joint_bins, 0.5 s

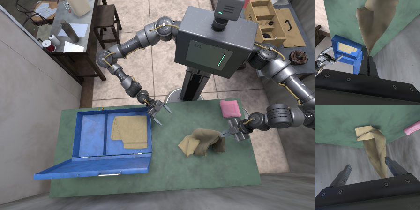R joints 66 53 -104 119 -10 -6 59, 448 -118 291, 24 81 -54, -96 29 -1, 99. L joints 89 57 -77 133 -71 -4 114, 467 224 450, 32 -42 -85, 80 60 0, 3. Torso joints 943. Base. Camera 717 -35 1333, -30 -15 -94, -36 93 -3

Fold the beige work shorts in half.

129 129 129 128 128 132 129 229 131 134 134 129 132 139 122 0 128 128 128 128
